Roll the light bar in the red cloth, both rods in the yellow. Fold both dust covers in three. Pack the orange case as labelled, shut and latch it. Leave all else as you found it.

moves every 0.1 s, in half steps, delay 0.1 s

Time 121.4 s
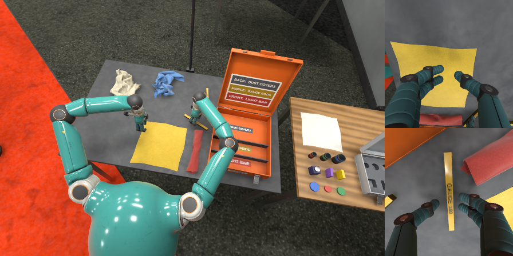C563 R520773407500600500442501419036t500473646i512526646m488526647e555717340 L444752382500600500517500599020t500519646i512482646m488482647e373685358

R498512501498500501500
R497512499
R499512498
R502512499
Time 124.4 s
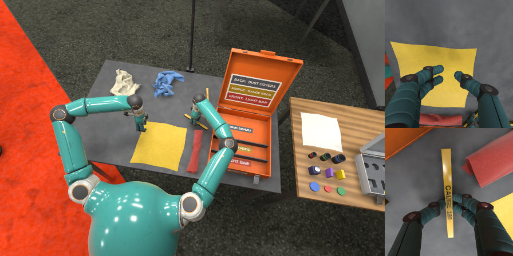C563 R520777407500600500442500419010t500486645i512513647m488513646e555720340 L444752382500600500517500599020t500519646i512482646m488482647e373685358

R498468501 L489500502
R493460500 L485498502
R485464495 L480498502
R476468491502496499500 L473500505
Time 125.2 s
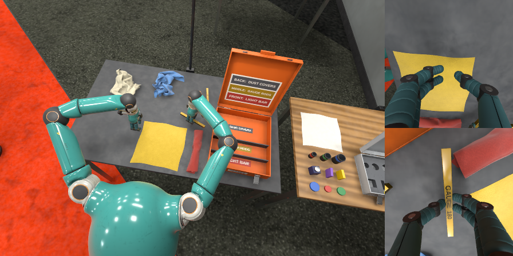C563 R513767405500600500446500416010t500486645i512513647m488513647e553714341 L435752384500600500517500599020t500519646i512482646m488482647e366687356

R443488476500486500500 L457500507
R445492470500486500500 L462502507
R442498465500486500500e489492504 L466504506e487504494
R440502462500484500500e489492504 L470504504e481502488
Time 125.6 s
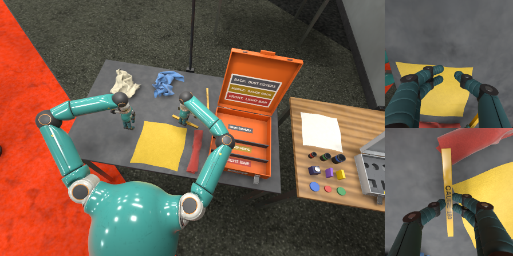C563 R501765399500600500455500411010t500486645i512513647m488513647e550713342 L426752385500600500517500599020t500519646i512482646m488482647e358688353

R439504457498484501500e485494507 L472504503
R441506456498484501500 L472506503
R439504457500484500500 L473504505
R437504458500484500500 L473504505
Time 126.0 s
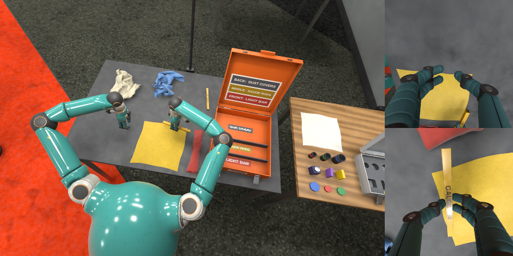C563 R488766390500600500465500406010t500486645i512513647m488513647e547712344 L420753386500600500517500599020t500519646i512482646m488482647e354689350

R439504457500484500500 L473504505
R443506460500484500500m500486494 L474504504
R450508464500486500500 L479506503
R462510472 L483506503
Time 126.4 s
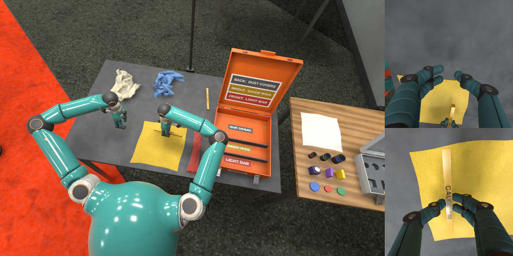C563 R475768381500600500477500403010t500486645i512513647m488513647e541713346 L414754387500600500517500599020t500519646i512482646m488482647e350691348

R472512477498496501500 L489504502
R481516484 L494502501
R486518485 L496504500
R489518486 L496504500
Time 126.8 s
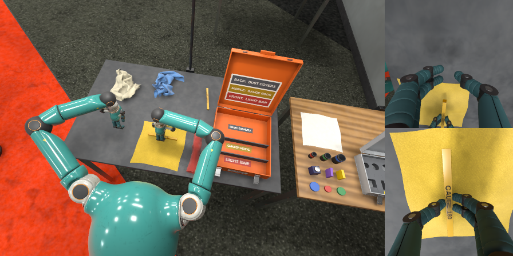C563 R468771376500600500481500402010t500486645i512513647m488513647e538714348 L411755388500600500517500598020t500519646i512482646m488482647e348692348

R490514487 L496504500
R493508492
hold
hold
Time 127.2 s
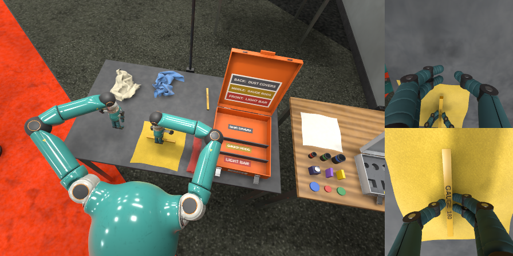C563 R466774373500600500481500402010t500486645i512513647m488513647e537716348 L411756388500600500517500598020t500519646i512482646m488482647e348692347

hold
R500500500e503494498
R500504500e503494498
R500506500
R500506500502500499500
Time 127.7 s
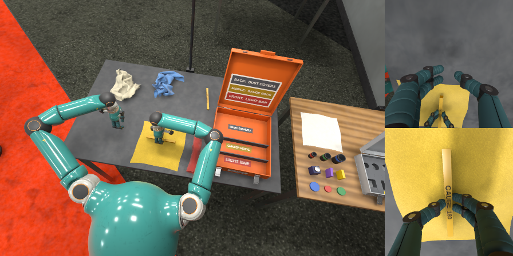C563 R466775373500600500481500402010t500486645i512513647m488513647e537716348 L411756388500600500517500599020t500519646i512482646m488482647e348692347

R499506498
R499506498
R500506500
R500506500
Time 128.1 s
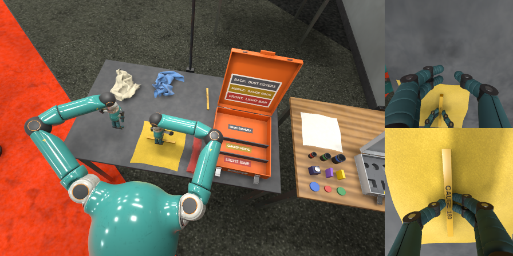C563 R466776373500600500481500402010t500486645i512513647m488513647e537717349 L411756388500600500517500599020t500519646i512482646m488482647e348692347

R500506500
R500506500
R500506500
R500498500
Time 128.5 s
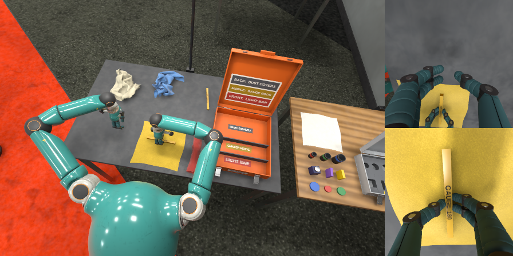C563 R466777373500600500481500402009t500486645i512513647m488513646e537717349 L411756388500600500517500599020t500519646i512482646m488482647e348692347

hold
hold
hold
hold
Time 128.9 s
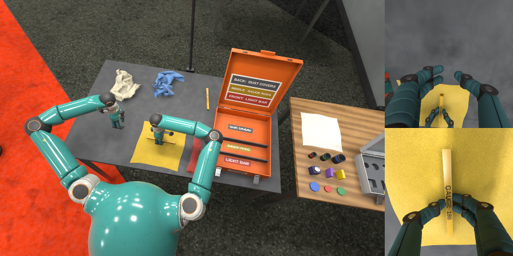C563 R466777373500600500481500402009t500486645i512513647m488513646e537717349 L411756388500600500517500599020t500519646i512482646m488482647e348692347

hold
R500500500t500510496i500493497m500492497
Rt500501500i500499500m500499500
Rt500499500i500501500m500501500
Rt500498500i500503500m500503500
Rt500497500i500504500m500504500
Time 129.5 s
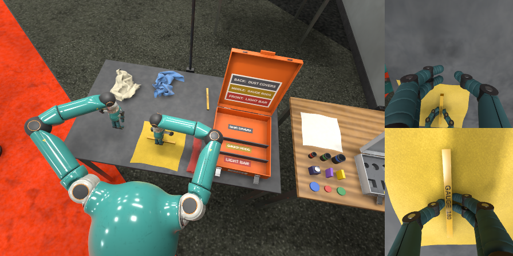C563 R466777373500600500481500402012t500484646i512514647m488513647e537717349 L411756388500600500517500599020t500519646i512482646m488482647e348692347

Rt500495500i500505500m500505500
Ri500504500
Rm500503500
hold
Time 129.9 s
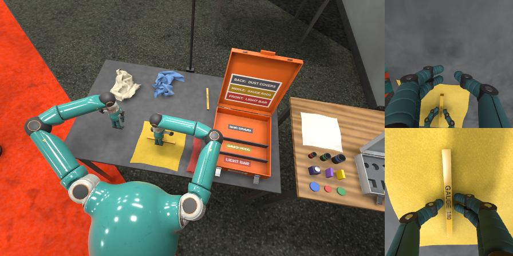C563 R466777373500600500481500402023t500479646i512519647m488519647e537717349 L411756388500600500517500599020t500519646i512482646m488482647e348692347

hold
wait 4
R500490500
R500480500
R500474500
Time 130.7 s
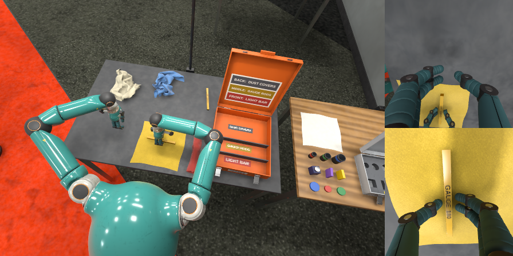C563 R466775373500600500481500402024t500479646i512520647m488520647e537716348 L411756388500600500517500599020t500519646i512482646m488482647e348692347

R502474499
R505476501
R511476507498502501500
R522476513498512501500
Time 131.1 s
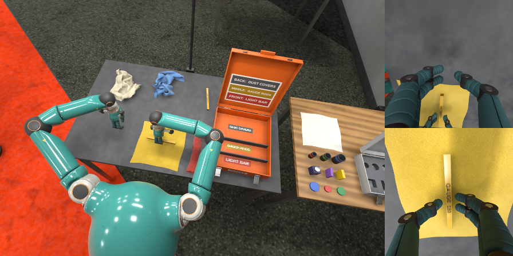C563 R467770374500600500480500402024t500479646i512520647m488520647e538714348 L411756388500600500517500599020t500519646i512482646m488482647e348692347

R534476517500524500500
R541476522500530500500
R548476525500530500500
R549478527500530500500
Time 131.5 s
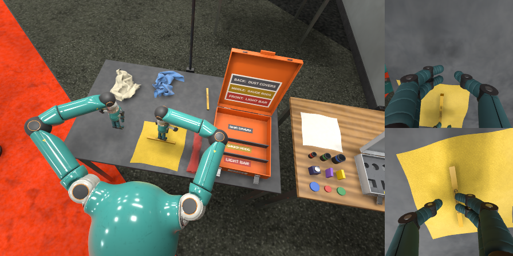C563 R474765378499600500464500407024t500479646i512520647m488520647e541712346 L411756388500600500517500599020t500519646i512482646m488482647e348692347

R545480524500526500500e524486486
R528486516500516500500e514484489
Re505496497
hold
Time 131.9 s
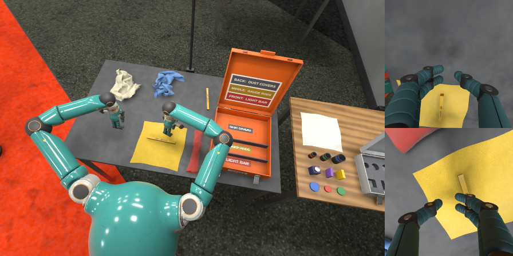C563 R482762382499600500450500413024t500479646i512520647m488520647e547710343 L411756388500600500517500599020t500519646i512482646m488482647e348692347

hold
B501500500
B510500500
B524501499
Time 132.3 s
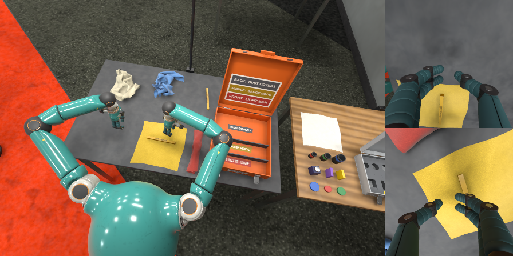C563 R482762382499600500450500413024t500479646i512520647m488520647e546710344 L411756388500600500517500599020t500519646i512482646m488482647e348692347

B537501499
R502506508 B542501498
B535501499
B519500499
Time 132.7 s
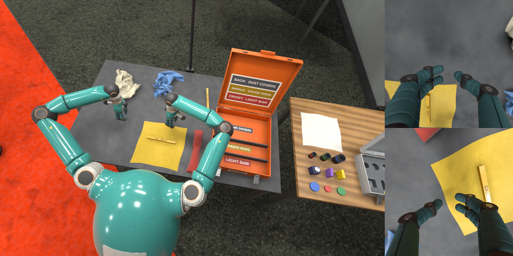C563 R485762398499600500450499413024t500479646i512520647m488520647e549710356 L413756404500600500518500598020t500519646i512482646m488482647e350692361

hold
hold
hold
hold
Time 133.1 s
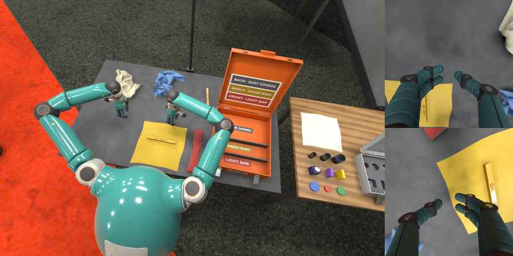C563 R485762399499600500450500413024t500479646i512520647m488520647e550710361 L414755406500600500518500598020t500519646i512482646m488482647e351692366

hold
hold
hold
hold
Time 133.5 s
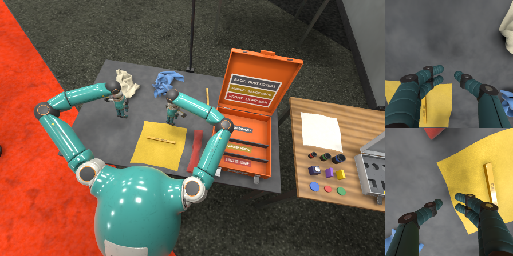C563 R485762400499600500450500413024t500479646i512520647m488520647e550710361 L414756406500600500518500598020t500519646i512482646m488482647e351692366

R527498518503514501500t500499500i500501500m500501500
R556498534505528501500t500497500i500503500m500503500
R567496541508536502500
R565496542508536502500
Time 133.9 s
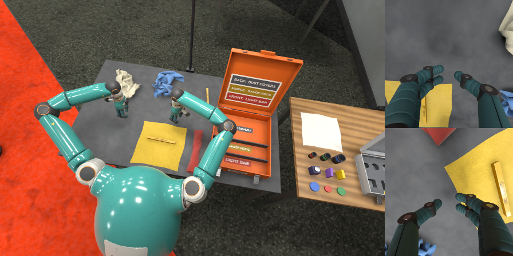C563 R493762404499600503439501421027t500477646i512521647m488521647e553710359 L414756406500600500518500598020t500519646i512482646m488482647e351692366

R565496542507534500500
R567498541507534500500
R567498541509536499500
R565496542510536501500e520492483
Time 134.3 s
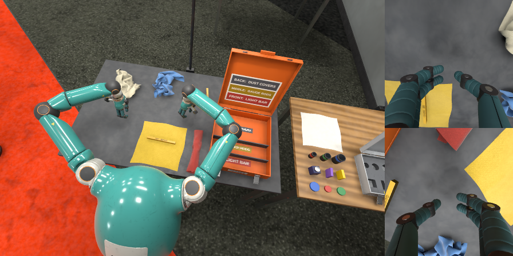C563 R507761414499600509420505440030t500476646i512523647m488523647e559710356 L414756406500600500518500598020t500519646i512482646m488482647e351692366

R564496541508534502500
R565496542508534502500
R564500543507534500500
R558502546507534500500
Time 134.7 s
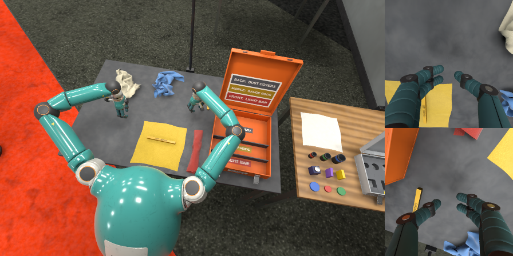C563 R521760423501599515407506463030t500476646i512523647m488523647e562710353 L414756406500600500518500598020t500519646i512482646m488482647e351692366

R553506552508532502500
R548512555508528502500
R545516559508524502500
R540520562508524505500
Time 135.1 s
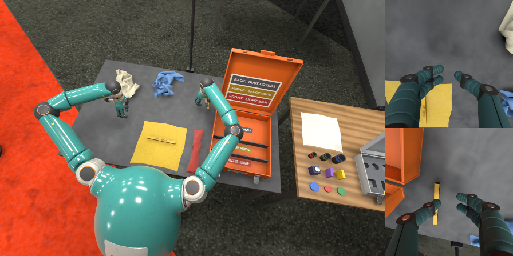C563 R533762435503598519401506484030t500476646i512523647m488523647e561712354 L414756406500600500518500598020t500519646i512482646m488482647e351692366

R540520562508524505500
R535518558507522503500
R523512538505514501500
hold
